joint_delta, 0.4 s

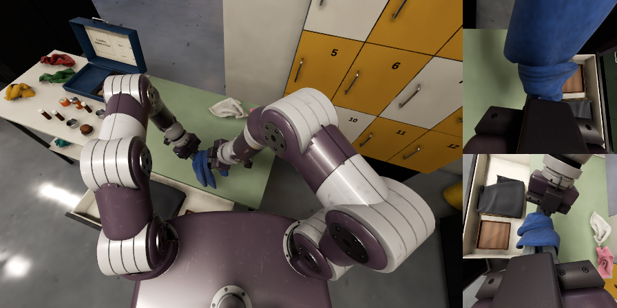R joints -33 2 65 93 136 21 172, 376 80 441, 33 50 -80, 94 -13 31, 14. L joints 6 48 29 82 36 49 -159, 402 124 358, -29 -47 -83, -85 53 -1, 8. Torso joints 925. Base. Head 0 60. Camera 5 1 1111, 50 0 -87, 0 -100 0

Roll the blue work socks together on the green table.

R501502498499498500501500 L500502499498500501501498
